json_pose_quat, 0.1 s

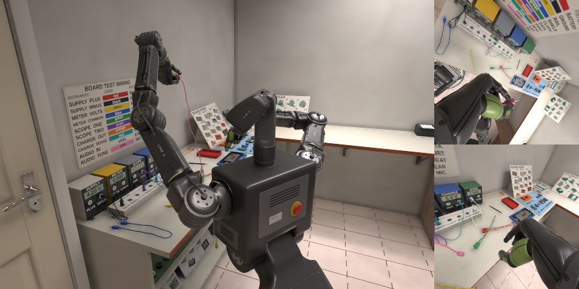R 481 -198 228, 21 34 -91, 86 -51 1, 10, tips 15 29 124, 15 65 126, 6 44 74, -10 41 66, -21 40 59. L 540 7 574, 33 -92 -20, -25 -29 92, 2, tips 16 -34 124, 16 -57 125, 7 -45 63, -10 -43 57, -22 -41 52. Base. Camera -528 533 665, 79 -53 -32, -56 -83 -2
{"right": {"position": [0.481, -0.198, 0.228], "rotation": [0.099, -0.850, -0.484, -0.182], "gripper": 0.010, "thumb": [0.015, 0.029, 0.124], "index": [0.015, 0.065, 0.126], "middle": [0.006, 0.044, 0.074], "ring": [-0.010, 0.041, 0.066], "little": [-0.021, 0.040, 0.059]}, "left": {"position": [0.540, 0.007, 0.574], "rotation": [0.595, 0.775, 0.003, 0.211], "gripper": 0.002, "thumb": [0.016, -0.034, 0.124], "index": [0.016, -0.057, 0.125], "middle": [0.007, -0.045, 0.063], "ring": [-0.010, -0.043, 0.057], "little": [-0.022, -0.041, 0.052]}, "base": [0.000, 0.000, 0.000]}

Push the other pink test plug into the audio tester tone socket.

{"right": {"rotation": [0.098, -0.850, -0.484, -0.182], "gripper": 0.011, "little": [-0.022, 0.040, 0.059]}, "left": {"gripper": 0.000, "thumb": [0.017, -0.041, 0.122], "index": [0.017, -0.051, 0.123], "little": [-0.021, -0.041, 0.052]}}
